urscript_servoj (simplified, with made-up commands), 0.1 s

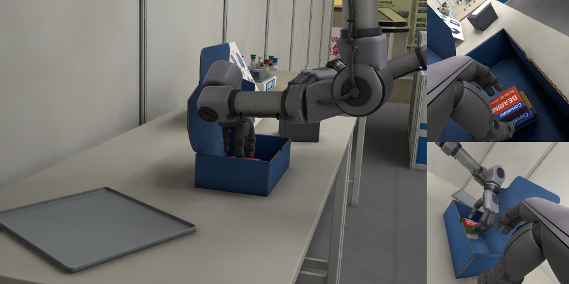R joints -40 33 105 -71 51 73, 229 -190 972, 20 46 -87, 36 79 50, 75, tips 15 2 125, 25 92 126, 5 92 126, -15 93 122, -37 90 109. L joints -14 -3 97 -145 81 98, 292 43 881, -7 -3 -100, -22 98 -1, 54, tips 15 -14 124, 24 -82 125, 5 -83 125, -14 -83 122, -35 -79 109. Torso joints 617. Base. Camera -268 1232 1242, 46 -85 -24, -88 -48 3
right: servoj([-0.6946, 0.5712, 1.8301, -1.2399, 0.8966, 1.2781])
right: rq_move(55)
right: set_thumb([0.015, 0.002, 0.125])
right: set_index([0.025, 0.092, 0.126])
right: set_middle([0.005, 0.092, 0.126])
right: set_ring([-0.015, 0.093, 0.122])
right: set_little([-0.037, 0.090, 0.109])
left: servoj([-0.2371, -0.0580, 1.6985, -2.5300, 1.4124, 1.7183])
left: rq_move(112)
left: set_thumb([0.015, -0.014, 0.124])
left: set_index([0.024, -0.082, 0.125])
left: set_middle([0.005, -0.083, 0.125])
left: set_ring([-0.014, -0.083, 0.122])
left: set_little([-0.035, -0.079, 0.109])
set_torso([0.617])
set_base([0.000, 0.000, 0.0000])

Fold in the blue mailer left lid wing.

right: rq_move(54)
right: set_thumb([0.015, 0.001, 0.125])
right: set_little([-0.037, 0.091, 0.109])
left: rq_move(102)
left: set_thumb([0.015, -0.011, 0.124])
left: set_index([0.023, -0.083, 0.125])
left: set_ring([-0.014, -0.084, 0.122])
left: set_little([-0.035, -0.084, 0.109])
set_base([0.000, 0.000, 0.0002])
